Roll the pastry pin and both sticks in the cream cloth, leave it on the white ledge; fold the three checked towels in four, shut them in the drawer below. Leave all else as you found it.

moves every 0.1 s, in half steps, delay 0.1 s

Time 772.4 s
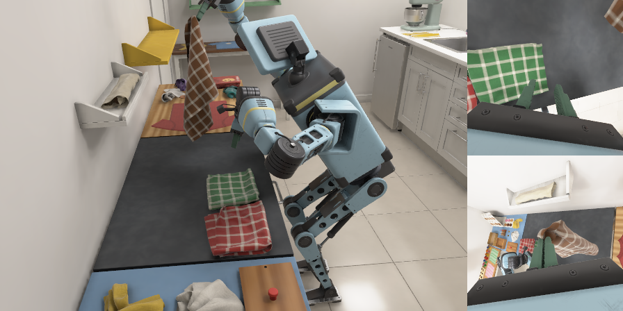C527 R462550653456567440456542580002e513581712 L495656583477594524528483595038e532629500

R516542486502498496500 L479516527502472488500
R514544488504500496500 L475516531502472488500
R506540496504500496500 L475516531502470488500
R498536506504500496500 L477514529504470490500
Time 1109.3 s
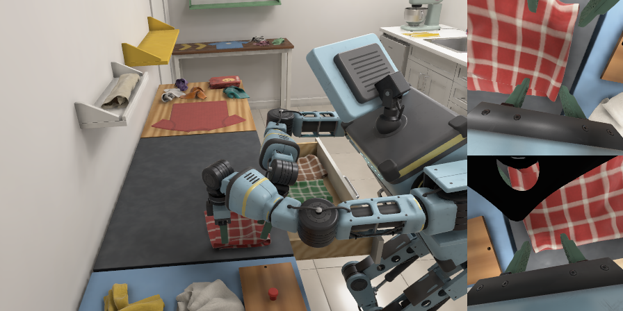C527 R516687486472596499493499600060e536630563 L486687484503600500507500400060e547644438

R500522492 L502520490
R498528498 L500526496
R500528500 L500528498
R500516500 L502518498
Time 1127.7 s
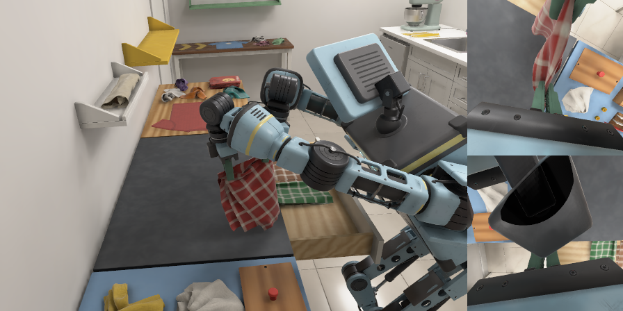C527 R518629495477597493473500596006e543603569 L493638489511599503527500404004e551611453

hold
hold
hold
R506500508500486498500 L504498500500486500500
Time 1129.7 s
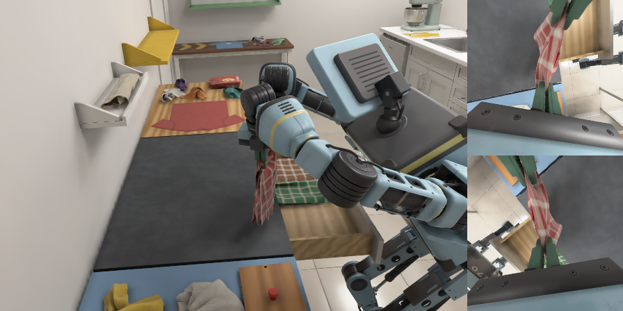C527 R526631518495598483404500529006e545608595 L519631492505599516595500470003e557602422

R502500518500468498500e504504516 L538498513500466500500
R502500516500468498500e508494516 L536500513500466500500
R502498514500468500500e508494514 L532498511500468498500
R504500508502470502500 L524500507500472500500
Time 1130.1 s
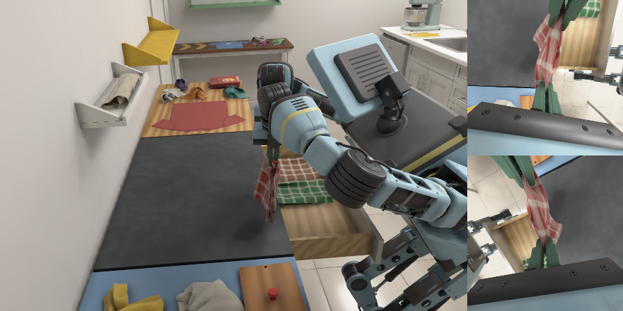C527 R527630521499598482400500505006e546608598 L526631495501599517600500495003e559599419

R504506504502476504500 L518504504500476504500
R506520502500486508500 L512518500500484508500
R506534502498496512500 L508534500500494512500
R502540502500500512500 L502540502500500512500
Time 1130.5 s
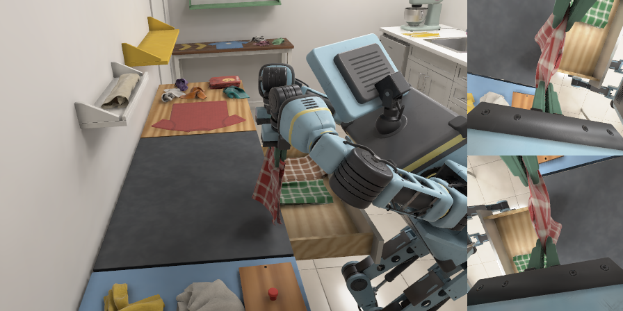C527 R528635522495598482400494493006e546611600 L529635496493598516600506507003e561599416

R498542500500500508500 L498540500500500508500
R488540500500500504500 L490540498500500504500
R480538500500500502500 L482538498
R476538499e496516502 L474538497
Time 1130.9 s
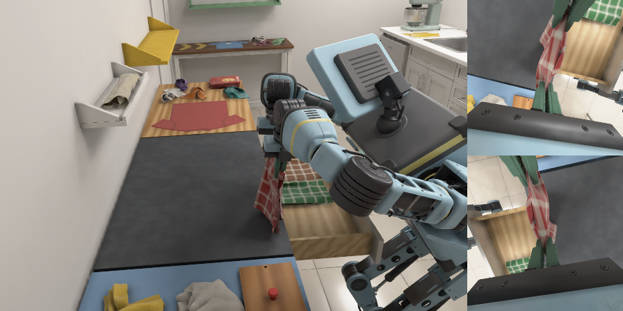C527 R526644522491598482401490493006e545616602 L527644496489598516599510507003e560603414

R472538499e496514500 L470538497
R470538499 L470536497
R470536497 L470536497
R468536497500500498500 L468538495500500500500
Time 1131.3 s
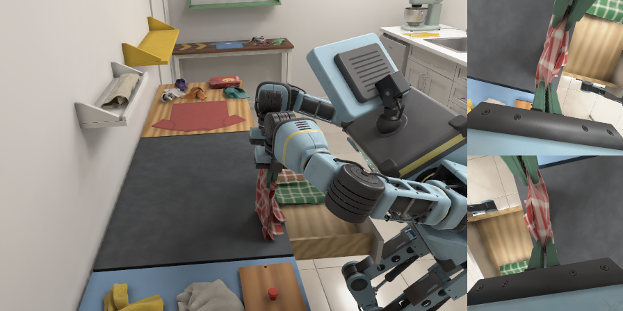C527 R519652521491598482401490493006e544620602 L520652495489598516599510507003e557607415

R464536499 L464536495500500498500
R462538499500500498500 L462536495
R462538499 L462536497
R462536499 L460538497500500498500
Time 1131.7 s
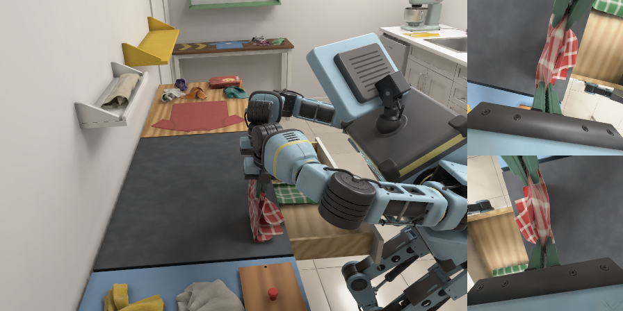C527 R511660521493598482401491493006e542625600 L512660495491598516599508507003e554613417

R460534497502500498500 L458536495
R458536497 L460534495
R458536497 L460534495500498500500
R462534499500500498500 L460534495500498498500
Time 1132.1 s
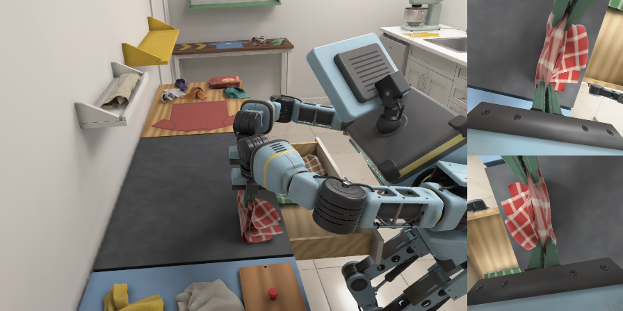C527 R502668520494598483401493492006e540629596 L503668494492598516600507507003e552618421

R462532499 L460532495500500498500
R460532499500500498500 L460532495
R460532499 L460534495
R460532499 L460532495500498498500
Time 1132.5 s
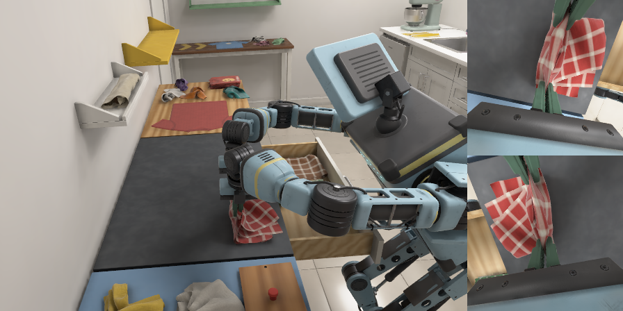C527 R493675519496598482400494492006e538633591 L494676493493598516600506507003e549623426

R462532499500500498500 L460532495
R462530499 L462530495500500498500
R464528499500502498500 L464528495
R466524499 L466524495
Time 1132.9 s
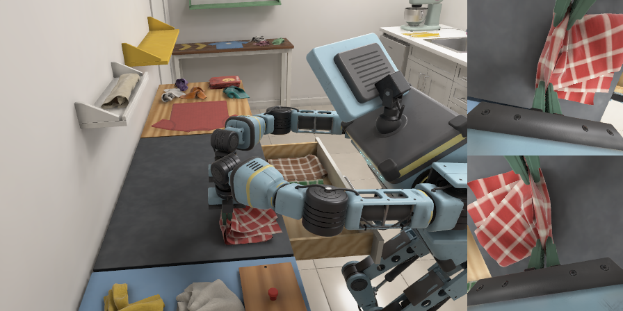C527 R485682519497598482400496493006e537636585 L486682493495598517600504507003e547628433

R470522499500500498500 L468524495500500498500
R472522499 L470522495
R472522501502500498500 L472522495500498498500
R476520501 L476520495498498498500
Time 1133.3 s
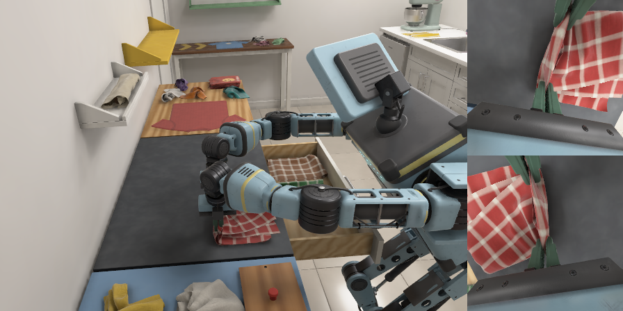C527 R478687518499598482400498492006e536639579 L480688492497598517600502507003e546633440

R478516499500500498500 L478516495498500498500
R482512502500502498500 L482512498500500498500
R488508502500502498500 L486510498500498498500
R494504502500500498500 L492504498500498498500
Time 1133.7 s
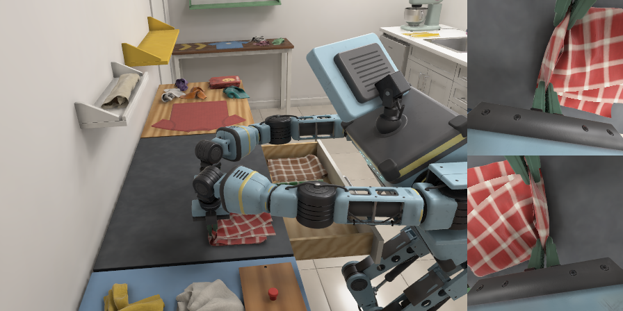C527 R474691518501598482400500493006e536640573 L476691492499599517600500507003e546635449

L498502496
hold
hold
hold
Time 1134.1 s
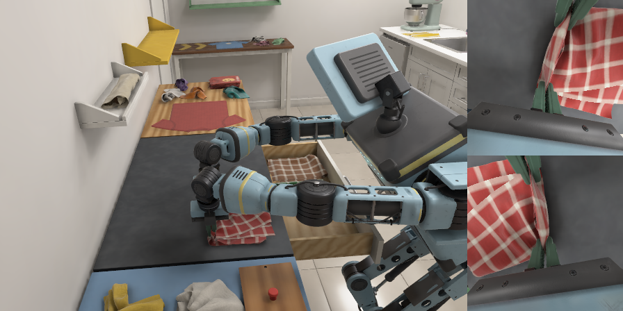C527 R474691518501598482400500492006e536640573 L476691492499599517600500507003e546636450

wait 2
R498502502502500502500 L498504498500500502500
R496504502502502504500 L496504498500500504500
R494504502500502504500 L496506498500500504500
R494502504500500504505 L496506498500500504510
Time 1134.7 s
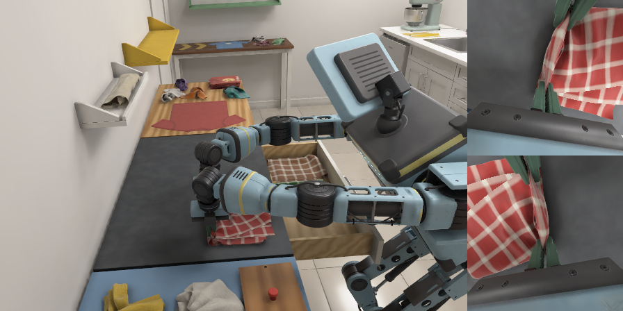C527 R474691518499598483400498493006e536640573 L475691492497598517600502507003e546635448

R494502504500500506500 L496506498500500506505
R494500502500500506503 L496504498500500506505
R496498498500500506500 L496498500500500506500
R494498500500500506508 L496498498500500506512
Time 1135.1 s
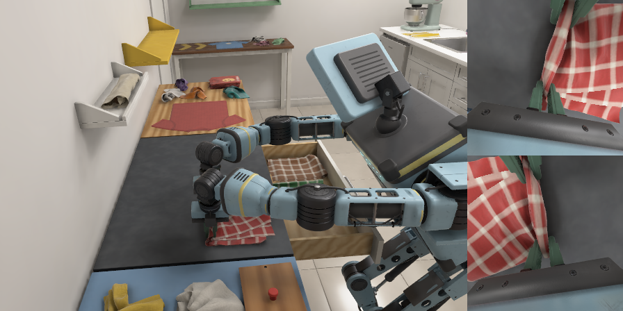C527 R473691518495598483400493493015e536640575 L474692492493598517600506507015e546635445

R492500502500500508500 L492498498500500508500
R488500502500500508507 L488498498500500510507
R482498502498500510500 L482496496500500510500
R478494501498500510505 L478494493500500510505
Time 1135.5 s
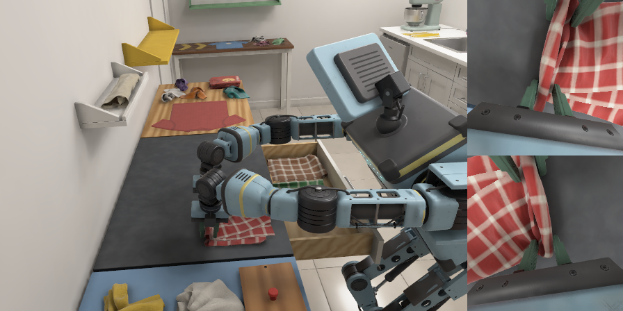C527 R470691519488598482401487493030e536640576 L472691491486598516599513507030e546635443

R482492502500500508500 L482492498498500508500
R486488500500500508500 L486490500498500508500
R490482500500500506500 L490482500500500506500
R492474500500500506503 L492472498500500504503
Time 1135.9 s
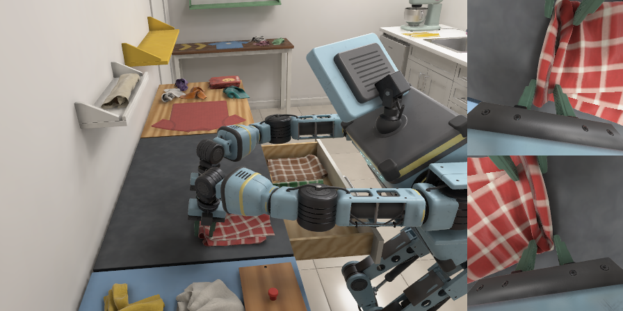C527 R466688519483597482402481493035e536639576 L468689491481597516598519506035e546634443

R496464498e502476504 L496464498500500504500
R502456502500500502500e500472506 L502458498
R512444508e504470520 L512442494
R522434515 L524434493
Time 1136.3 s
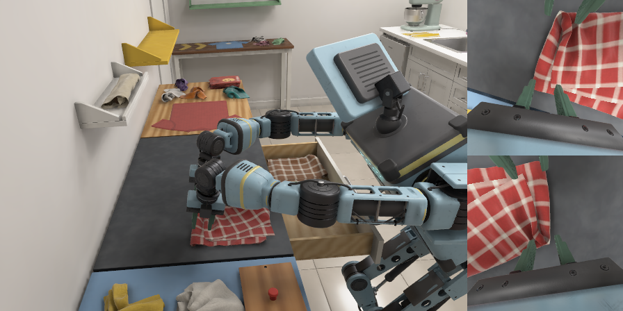C527 R467679519481596482402479493038e536634579 L469679490479597516598520506038e547628440

R524434515 L526434489
R522446511500500500503 L524446491500500500503
R512472506 L514470494
R504492504
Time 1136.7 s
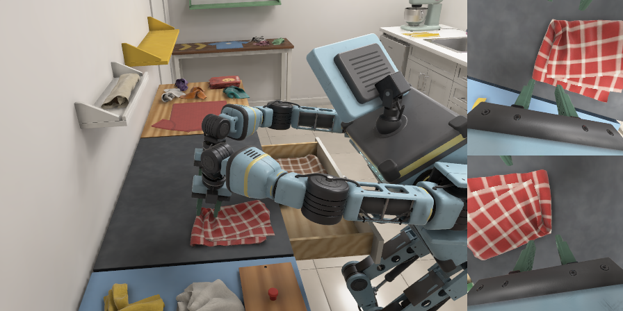C527 R472667522480596482403479493041e537629583 L474667488478596515598521507041e548621434

hold
hold
hold
hold
R500502498496516498500 L500500498
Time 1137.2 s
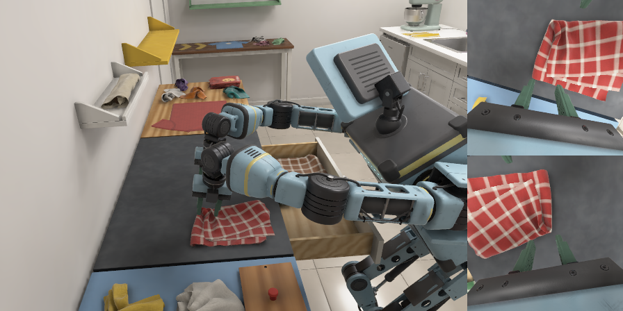C527 R472667522481596482402479493041e537629584 L474667488479597515598520506041e548621434

R500502498494530496500 L500498496
R502500498494536494500 L500498492
R502500496496536494500 L500496490502500502500
R502502494496536494500e498492490 L498496490
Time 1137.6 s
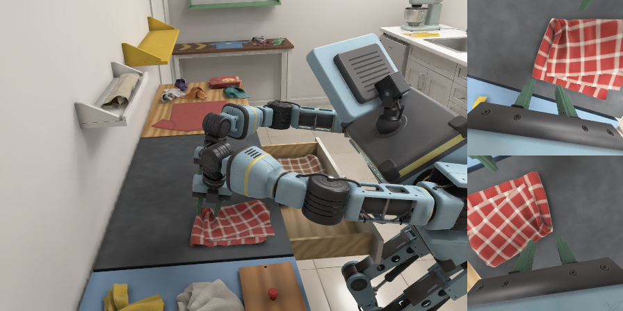C527 R472667522481597483403484519041e537629583 L474667486478596516598521507041e549621432

R502502494494536494500 L498496490
R502500494494534494500 L500498490
R502502492494534494500 L500498488
R502502490494536494500 L498494486
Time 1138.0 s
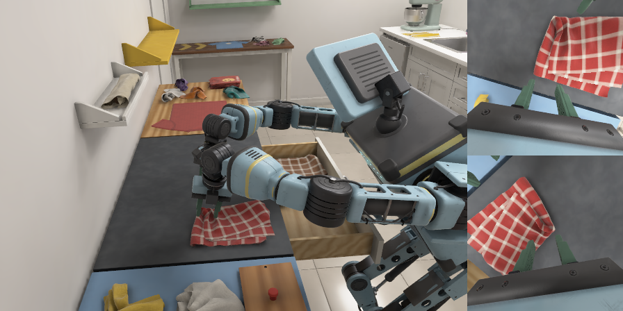C527 R472668520481597484413491548041e537628581 L474666484478596516597521506041e549621430

R502502492494536494503 L498494486
R502502492494534494500 L500496486
R504502492494534494500 L500496484
R504502490494536494500 L500494484
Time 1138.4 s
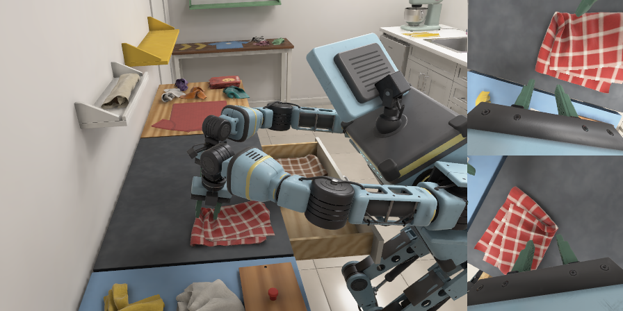C527 R473668518482597484426497568044e536629580 L474665481478596516597521507041e549620428

R502502488494536494500e498496488 L500494484500498502500
R502502488496534494500e502492490 L500496484
R504502488496534494500 L498496484
R502502490494536494500 L498494484
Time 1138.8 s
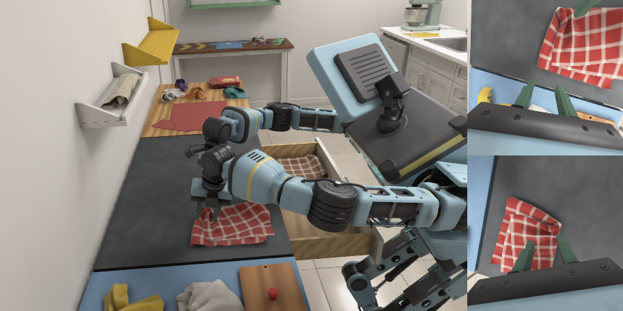C527 R474669516483597485447504585044e536628577 L473664477477596516597522507041e550620425

R502504490494536494500 L500496484500500500503
R502504488494534494500 L500496484
R502504486494534494503 L500496484
R502502488494536494500 L500494484
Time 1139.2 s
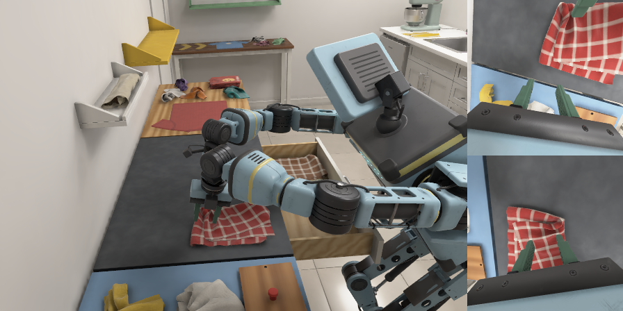C527 R474670513485598485472510596047e536629574 L473663473477596516597522507044e551620423

R502502488494536494500 L498494484
R502504488496536494500 L498496486
R500504488496536496500 L500498486
R500504486496536496500e500492486 L500496484
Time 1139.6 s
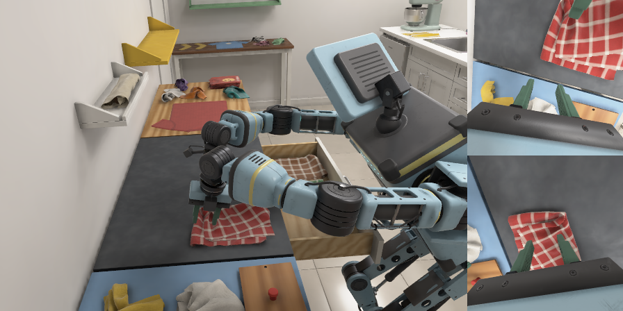C527 R474670510485598486501514599047e536629572 L473662470477596516597522507044e552619421

R502504484498534494500 L500496484500500502500
R500504484498534496500 L500496484
R500504484496536496500 L498496484500500500503
R500504482496536496500 L498496484
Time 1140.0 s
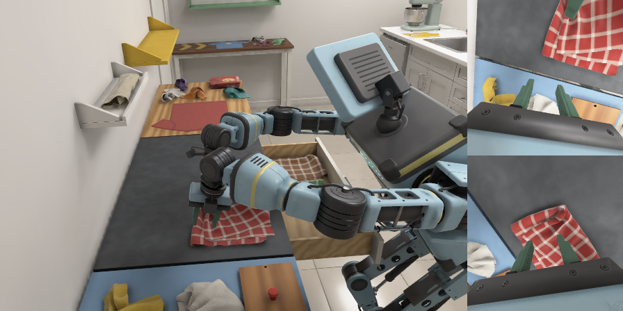C527 R475671507486598487528516595047e536629567 L473661467476596516597523507047e552619418

R500506482498536496500 L498496482
R502508482498536496500 L500496482
R502508482496536494500 L500496482500500502500
R502508480496536494500 L498496484
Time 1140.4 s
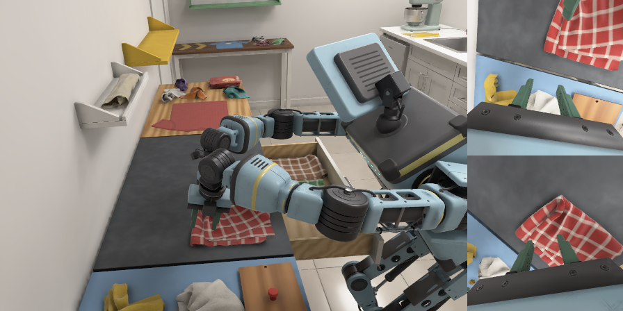C527 R475673503487599489554516583047e536629562 L473660463476596516597523507047e553619416

R500508482498534496500 L498496484
R500508482498534496500 L500496484
R500510482496536496503 L500496484
R500510480496536496500 L500498486
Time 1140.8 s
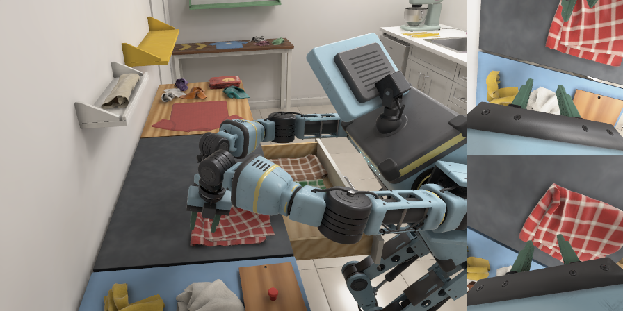C527 R475675499489599490575515564050e537630556 L473659459475596516597524507047e554619414

R500510482498536496500 L500498486500500500503
R500512482498536496500 L500498484
R500514482496536496500 L500498484
R502514484496536496500 L500498486
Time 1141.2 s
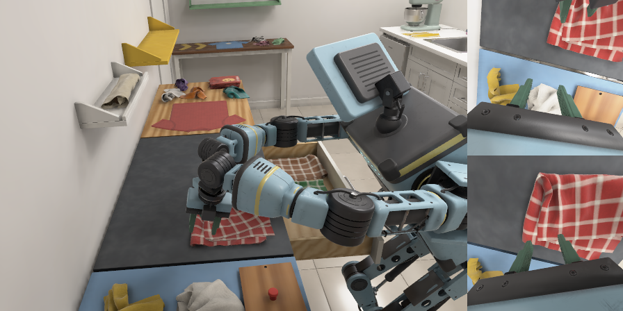C527 R475678494490599491592512537050e538632549 L473659455475596516597524507050e555619412

R502516486498534496500 L500498490
R500520486498532494500 L500500490
R500524486498530494500 L500500490500500502500
R500532490498524496500 L500500490
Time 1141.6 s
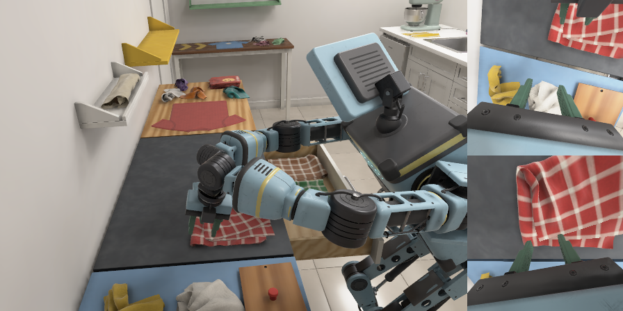C527 R475682491493599491598508516050e540633542 L473659453475595516597524507050e556619410

R500536492498520498500 L500500492
R500524496
R500508498500502500500
hold
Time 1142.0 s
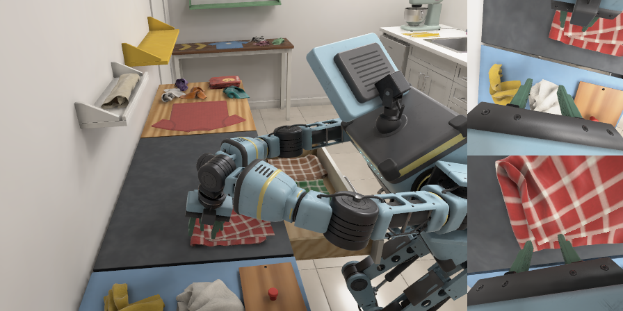C527 R475687490493599491599507507050e541636541 L473659452474595516597525507050e556619410

hold
R498508496 L500500500
R496516494
R498514496
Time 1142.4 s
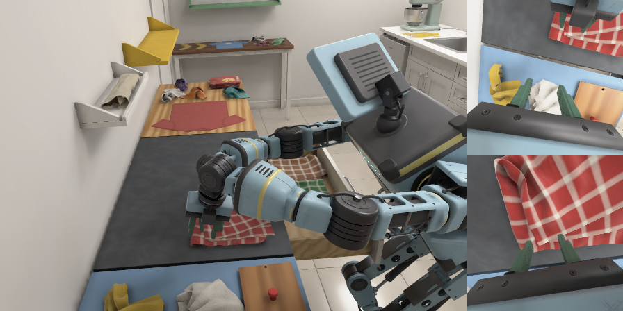C527 R475689490493599491599507507050e542637538 L473659452475595516597525507050e556619410

R498504500
hold
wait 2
R500502500
R500504500
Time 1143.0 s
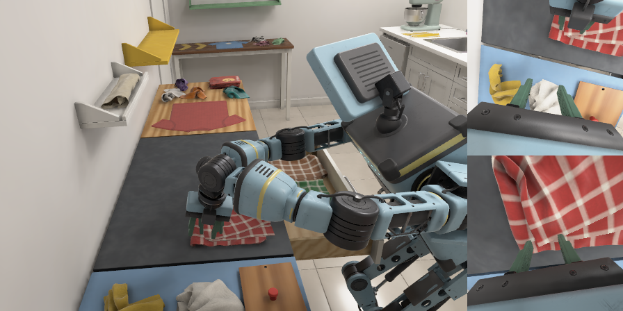C527 R475689489493599491599507507050e542637537 L473659452474595516597525507050e556619410

R500508500
R500508498
R500506498
R500504500
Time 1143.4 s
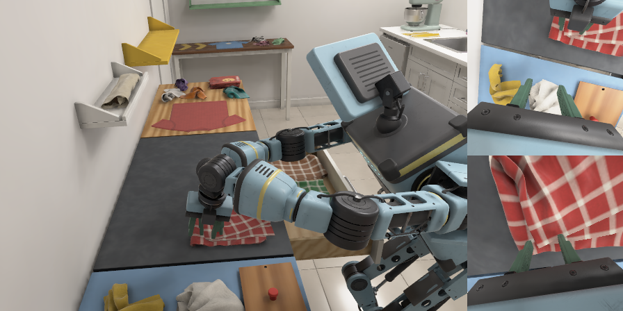C527 R475691489493599491599507507050e543638536 L473659452474595516597525507050e556619410

hold
hold
hold
R500500500500500498495
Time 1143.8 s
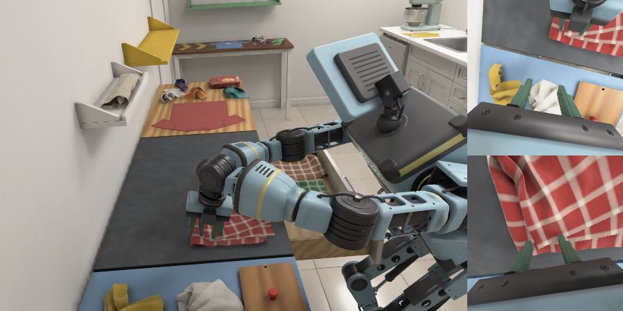C527 R475691489493599491599507507050e543638537 L473659452474595516597525507050e556619410

R502502500
R506504498500500500496
R504506502
R504506500500500500496
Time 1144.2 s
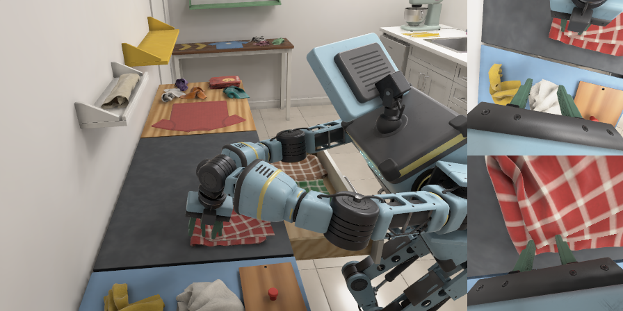C527 R475692489494599491600507507041e542638538 L473659452474595516597525507050e556619410

R504504498
R504504498500500500495
R504506500
R506506500500500500496
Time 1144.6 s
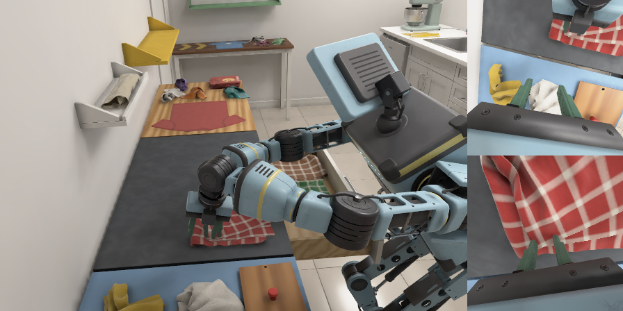C527 R476693489494599491600507507032e541639540 L473659452474595516597525507050e556619410

R506506500
R504506500500500500495
R504504500
R504504500500500500495
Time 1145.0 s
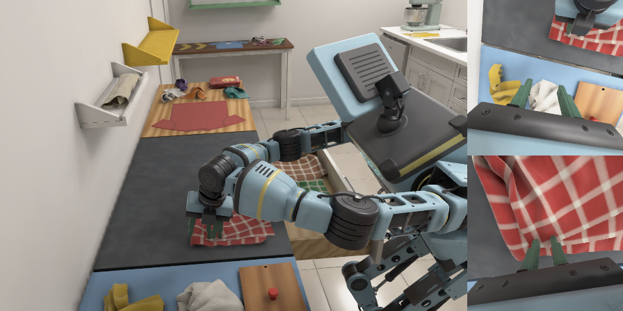C527 R478694489494599491600507507023e540641543 L473659452474595516597525507050e556619410

R504506500
R504506500500500500496
R506506500
R504506500500500500496
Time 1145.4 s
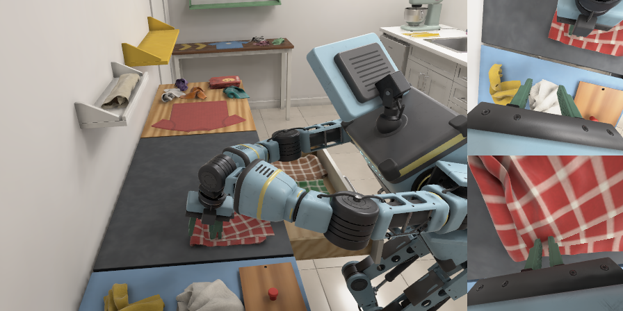C527 R478695489494599491600507507014e540641545 L473659452474595516597525507050e556619410

R504506500
R504506500500500500497
R506506500
R506506500500500500495
